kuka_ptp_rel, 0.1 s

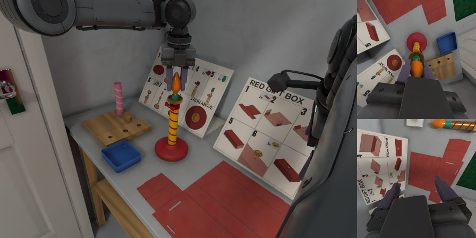R joints -12 4 -6 110 -13 -78 91, 426 -200 296, 33 4 -94, -89 -32 -33, 94. L joints 13 -3 9 80 -70 -95 -64, 464 206 267, 0 0 -100, -82 58 0, 31. Torso joints 772. Base. Camera 33 -230 540, 61 58 -54, 72 -69 7

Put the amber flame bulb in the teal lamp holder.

L: PTP_REL {A1 -0.08, A2 -0.04, A3 -0.01, A4 0.09, A5 -0.02, A6 -0.02, A7 0.04}
L: GRIP(43.5)
